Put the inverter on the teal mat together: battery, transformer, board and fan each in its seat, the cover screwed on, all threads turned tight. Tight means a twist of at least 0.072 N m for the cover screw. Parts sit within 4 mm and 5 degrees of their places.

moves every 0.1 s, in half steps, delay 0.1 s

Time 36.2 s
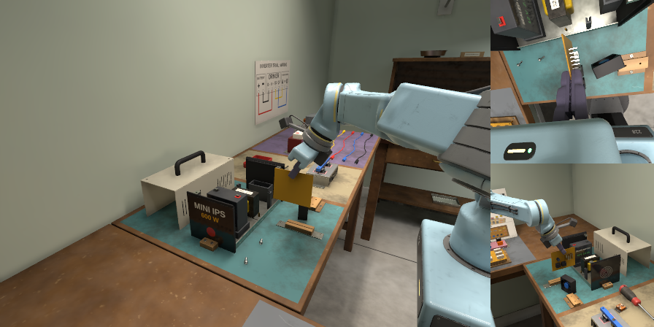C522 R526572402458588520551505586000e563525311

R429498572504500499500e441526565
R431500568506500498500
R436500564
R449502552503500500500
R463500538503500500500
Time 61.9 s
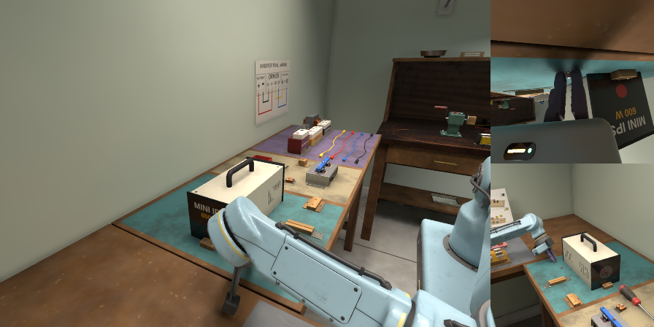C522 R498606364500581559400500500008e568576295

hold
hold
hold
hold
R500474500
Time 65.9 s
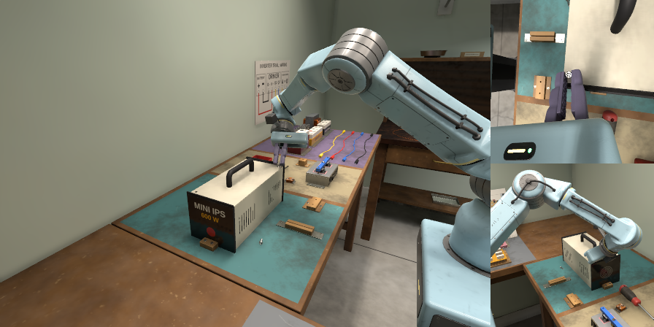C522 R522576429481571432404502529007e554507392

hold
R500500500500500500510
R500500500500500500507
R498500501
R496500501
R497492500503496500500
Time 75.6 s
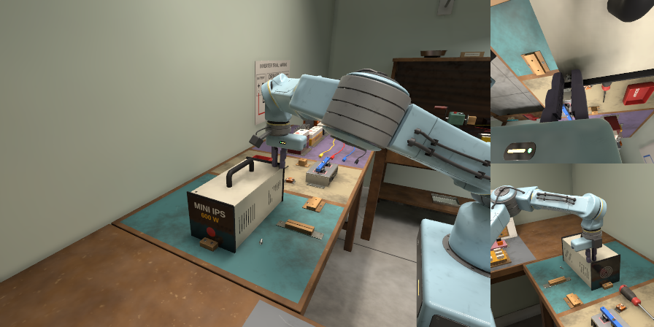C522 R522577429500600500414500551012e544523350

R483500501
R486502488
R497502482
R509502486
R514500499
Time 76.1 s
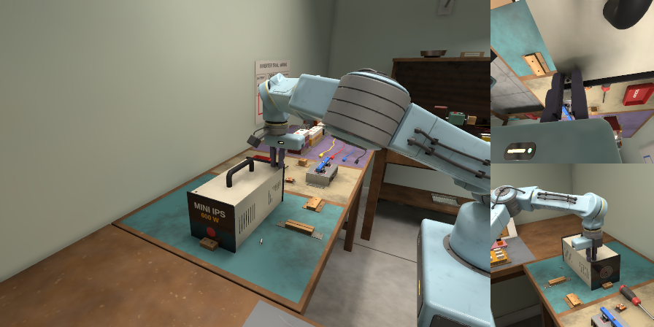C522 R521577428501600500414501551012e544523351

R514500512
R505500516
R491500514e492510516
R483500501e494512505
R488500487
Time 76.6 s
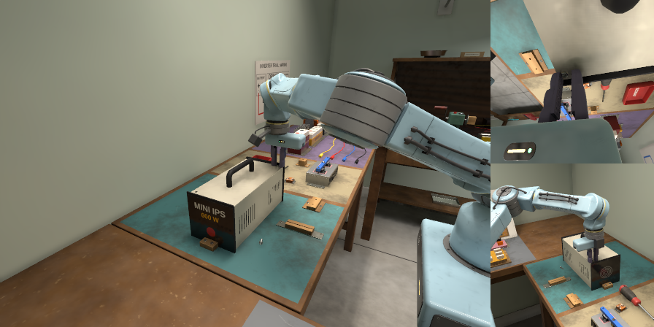C522 R521577430501600500414501552014e544523352

R497500482
R509502486
R516500501
R514500512
R505500516
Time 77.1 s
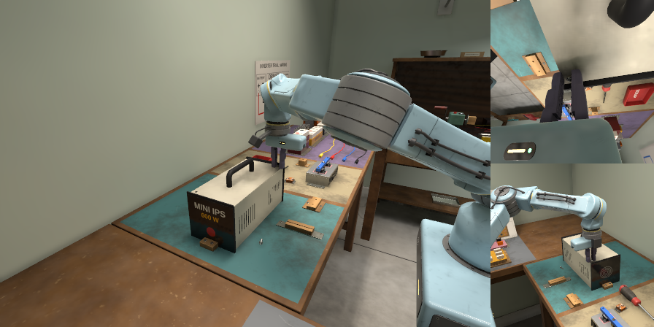C522 R522577428500600500414500551012e544523350

R491500514
R483500501
R488500487
R497500482
R509500486
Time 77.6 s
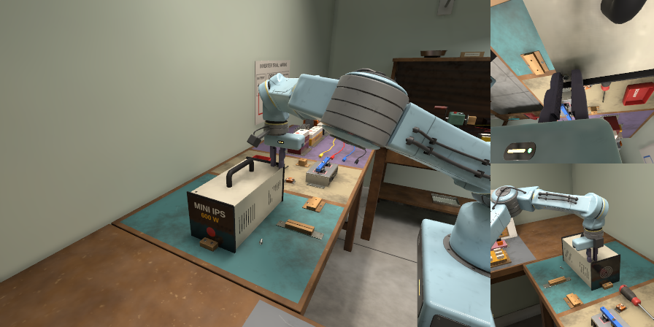C522 R521577429501600500414501552013e544523352

R514500499
R514500512
R505500516e494506515
R491500514
R483500501
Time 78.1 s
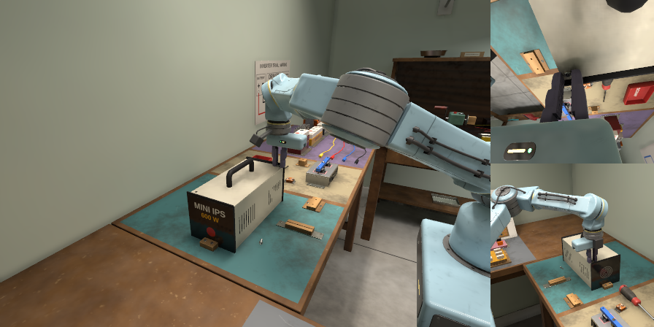C522 R522577430500600500414500552012e544523352

R488502487
R497502482
R509500486
R514500499
R514500512
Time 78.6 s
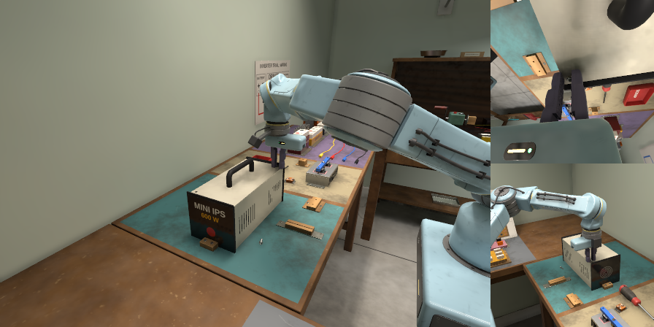C522 R521577428500600500414500551012e544523350

R505500516
R491500514
R483500501
R488500487
R497500482
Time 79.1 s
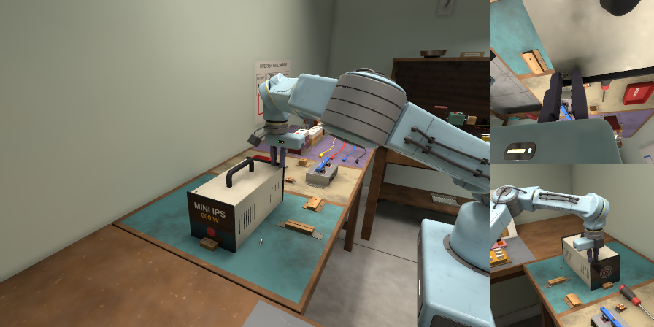C522 R521577430501600500414501552014e544523352

R509500486
R516500501e501502494
R514500512
R505500516
R491500514
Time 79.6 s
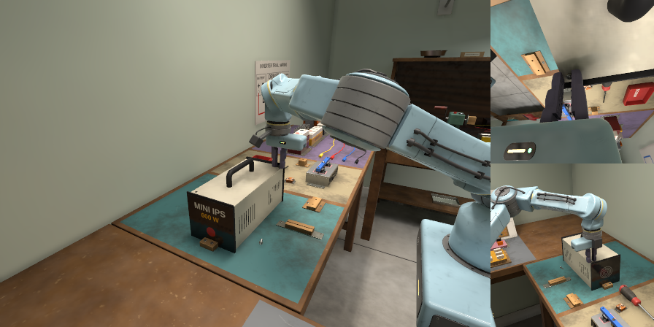C522 R522577429500600500414500551012e544523350

R483500501
R488500487
R497502482
R508502484
R513502498
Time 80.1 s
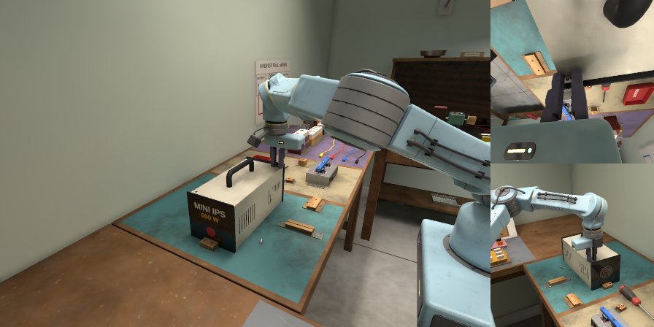C522 R521577428501600500414501551012e544524351

R513500510
R505500516
R493500518
R484500502
R488500487
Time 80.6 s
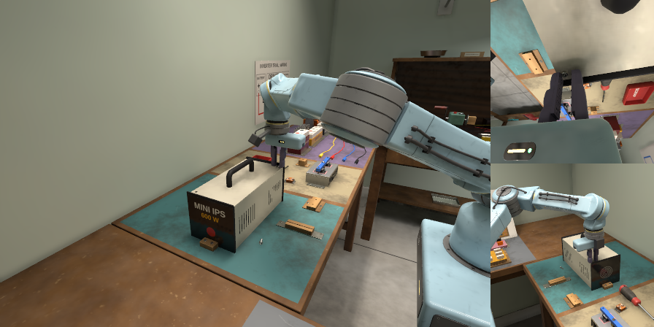C522 R521577430501600500414501552014e544523352

R497500482
R509500486e502502483
R514500499
R514500512
R505500516
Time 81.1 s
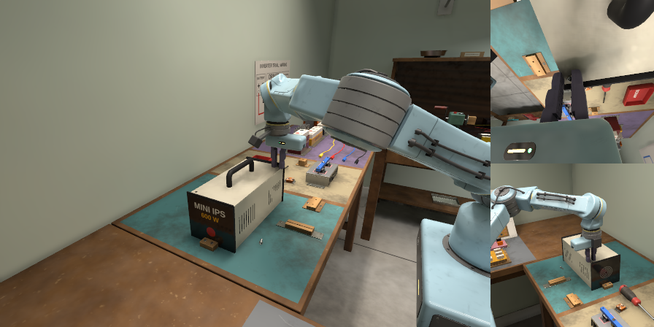C522 R521577428500600500414500551012e544523350

R492500516
R484500502
R486500488
R492500486501506502500
R500502490501504502500
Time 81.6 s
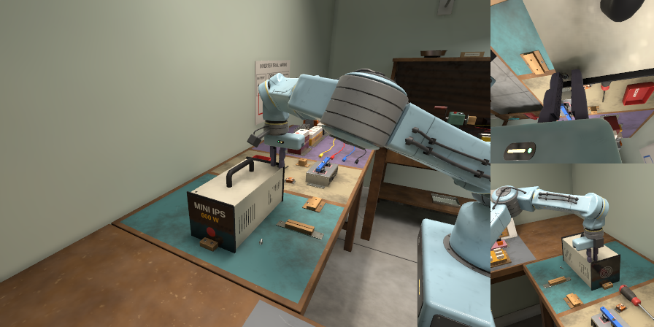C522 R521577429501600500415501552013e544524352

R504502492498460501500
R504502492498410501500e525450503
R505500494500388500500e530440507
R504500495500400500494e530444510
R503500498500480500488
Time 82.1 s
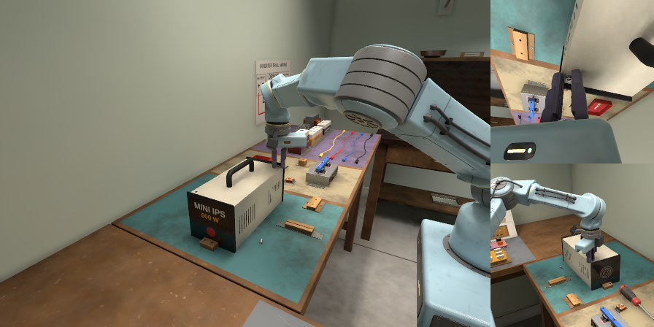C522 R522577427500600500400500492012e548515351

R501500502500568500500
R498500504502612499500e466566485
R498500507500622500500
R499500506500622500500e466576495
R500502507500624500500
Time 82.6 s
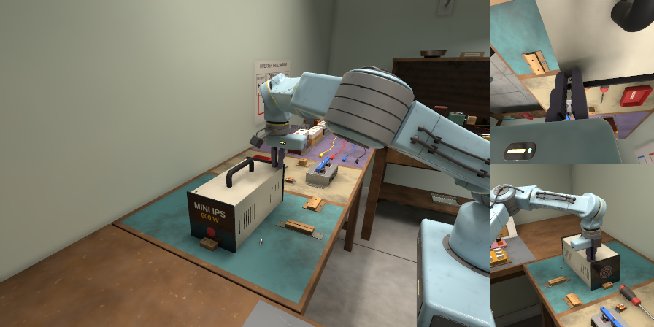C522 R521577428500600500418500557007e545522350

R502502506502624499500
R503502508500616500500e476570508
R504502505500574500500
hold
hold
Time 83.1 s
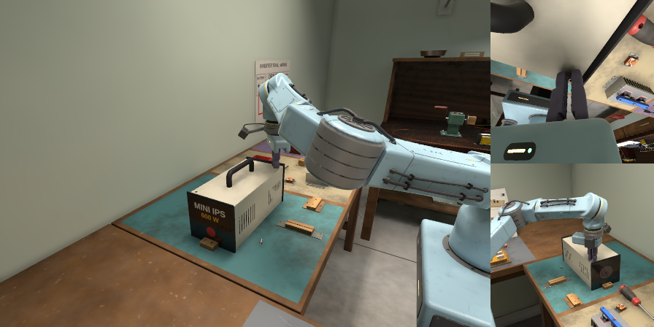C522 R521577429500600500491500600006e539539351

R506502501
R506502501500496497510
R504502502500462497506
R504502502500424500500
R502502499500408500500e518448497
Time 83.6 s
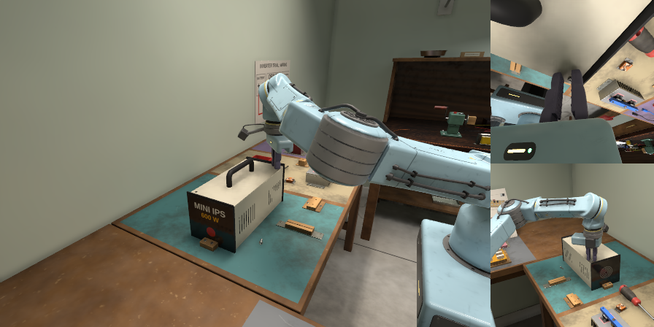C522 R521577429500600500471500596012e539537351

R502502499500406497500
R498500494500404500500e522446499
R500500493500416500488
R502500496500484500500
R503500500500558500500e486534495
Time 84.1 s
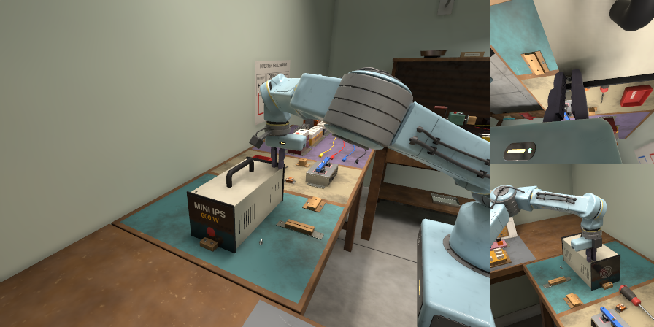C522 R521577428500600500412500547009e545523350

R502500503500592500500
R502500503500600500500
R502500503500600500500e478562504
R502500503500594500500
R503500500500560500500
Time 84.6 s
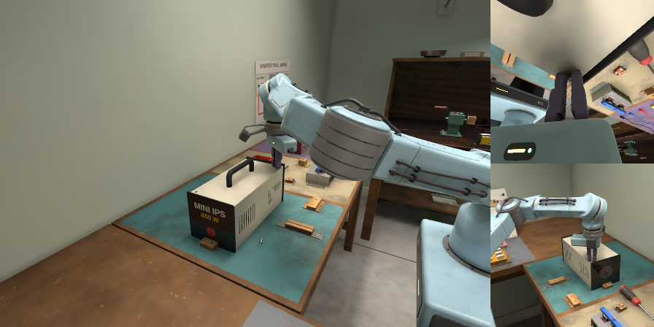C522 R521577429500600500475500597008e540535350

R502500499500524500500
hold
hold
R499500498500460500510
R497500500500420500504e513456498
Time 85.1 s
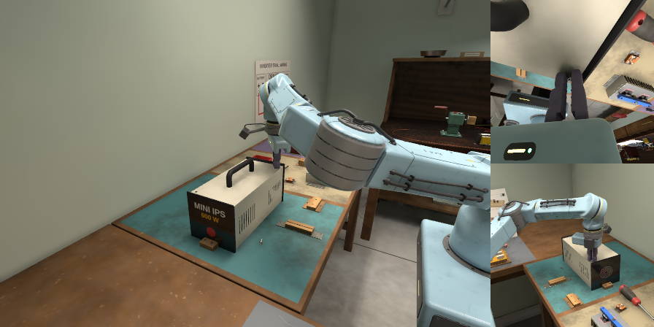C522 R522577429500600500489500599007e539539351

R498500497499404498500
R498500494499402498500
R500500493498402501500e522444499
R501500494500418500488
R502500496500486500500
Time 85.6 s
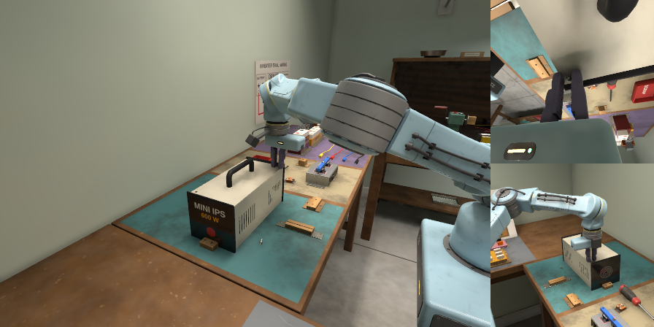C522 R521577428500600500416500554010e543525350

R503500500500556500500
R501500502502592499500e478556497
R502500503500600500500
R504500505500600500500e479560506
R505500504500596500500
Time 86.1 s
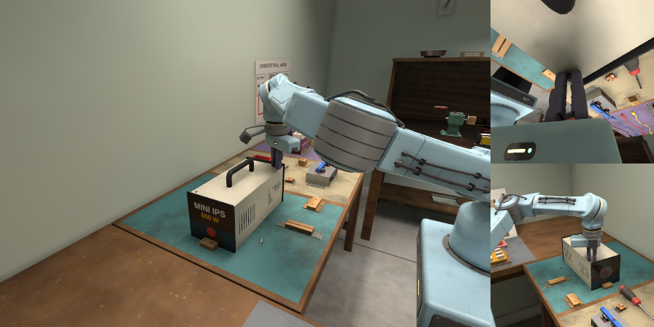C522 R521577428500600500458500591008e541532350

R505500504500560500500
R506500501
R507500500499506498500
hold
hold
R504500499500452497510
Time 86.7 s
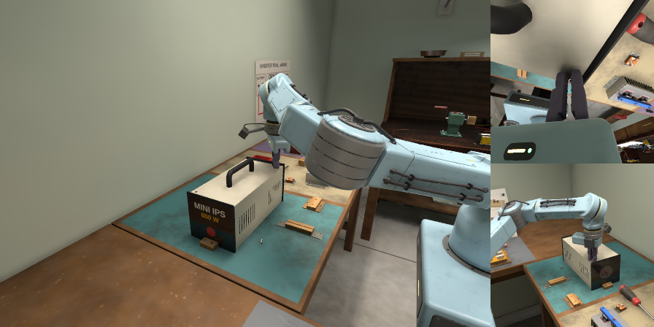C522 R521577429499600500492500600007e539539351

R503500500500402497505e516448498
R502502499499384498500
R502502496499390498500
R503500490500424500500e518458494
R507500492502464499500
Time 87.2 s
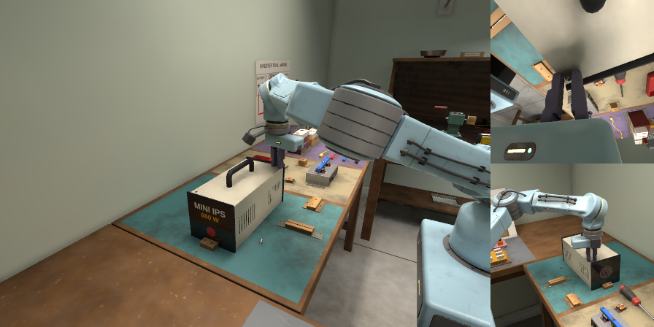C522 R521577428500600499424501565012e543526351

R510500500502488499500
R512500509
R504500515
R493500518499502498500
R484500502
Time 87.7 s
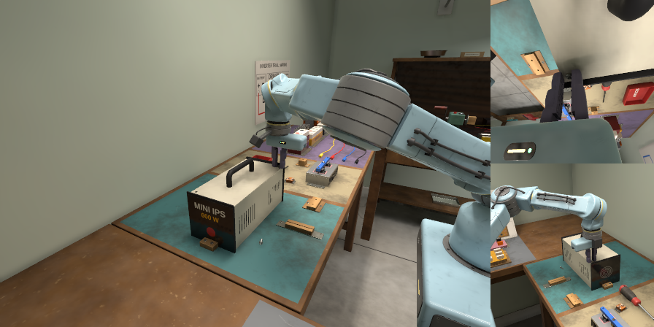C522 R522577429500600500414500551012e544523351

R486500488
R497500482
R509500486
R514500499
R514500512
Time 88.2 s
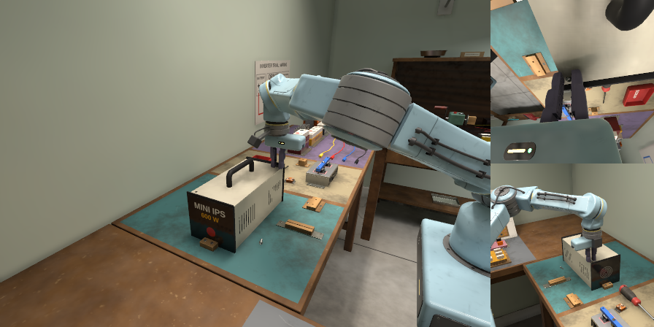C522 R521577428500600500414500551012e544523350

R506500518
R493500518
R484500502
R486500488
R492500486500506500500
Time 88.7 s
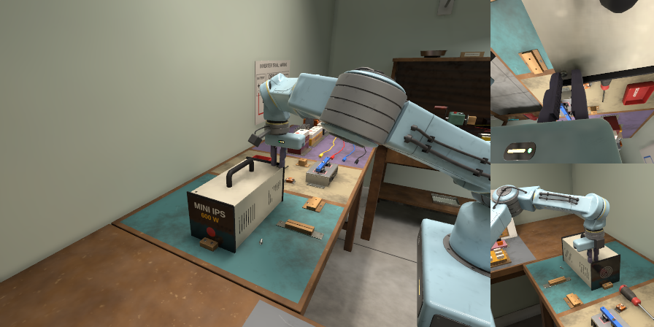C522 R521577430501600500414501552014e544523353

R501500492501504502500
R504500492501462502500e510484493
R504500492500412500500e524454502
R505500494500386500500e533434510
R504498495500398500488e531442511
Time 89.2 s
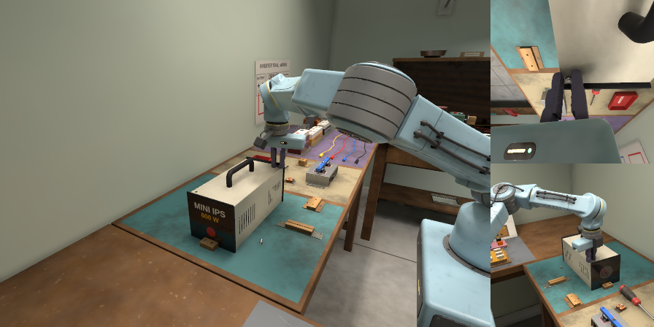C522 R521577427500600500403500524012e547519351

R503500498500480500500
R501500502500570500500
R498500504500614500500e466566485
R498500507500620500500
R500502507500622500500e466574495
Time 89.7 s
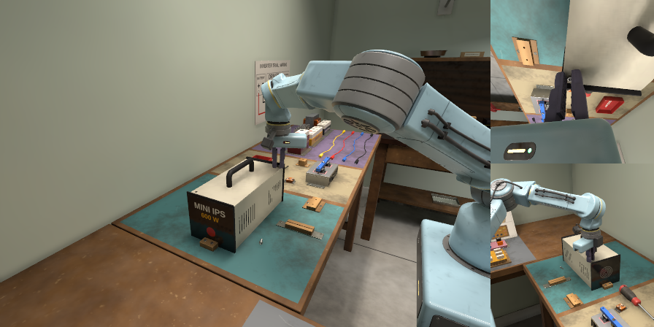C522 R522577427500600500404500528008e547519350

R500502507500624500500
R502502506499622498500e471576505
R502502506500614500500
R502502503500572500500
R501502502500528500500
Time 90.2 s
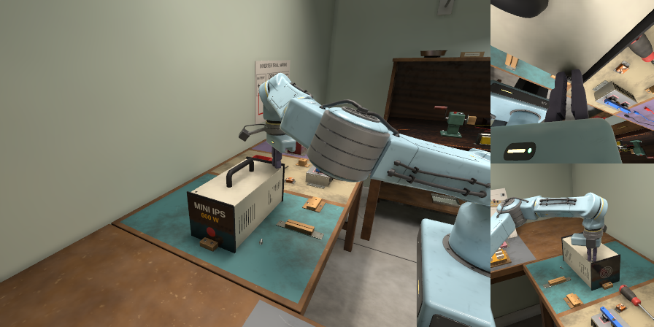C522 R521577429501600499480501598007e539537351

hold
hold
R499502498500462500510
R497502500501420502505
R496502498501404502500e518450497
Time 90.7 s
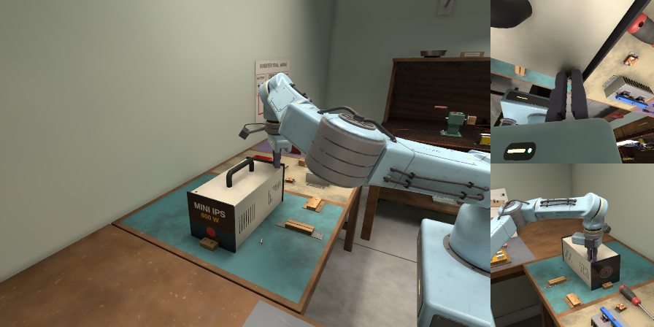C522 R522577429501600499481501598009e539537351

R496500495500404500500
R498500494500402500500e522446499
R500500493500414500488
R502500496500484500500
R502500499500558500500
